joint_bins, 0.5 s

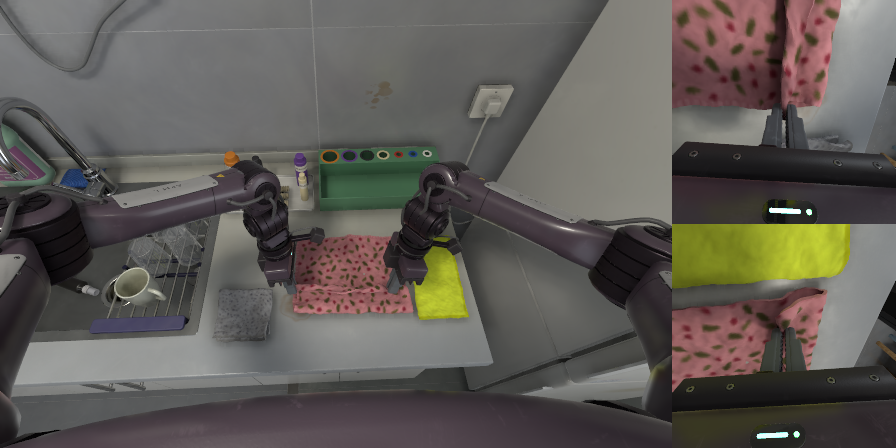R joints 52 36 -75 79 -81 -9 35, 415 -148 33, -26 20 -94, -97 -6 25, 3. L joints 67 24 -97 76 -72 0 -130, 425 83 32, -26 -13 -96, -97 3 26, 4. Torso joints 822. Base. Camera 128 -4 721, 56 -3 -83, -5 -100 0

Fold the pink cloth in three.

128 128 128 128 128 128 128 66 128 128 128 128 128 128 128 65 128 128 128 128
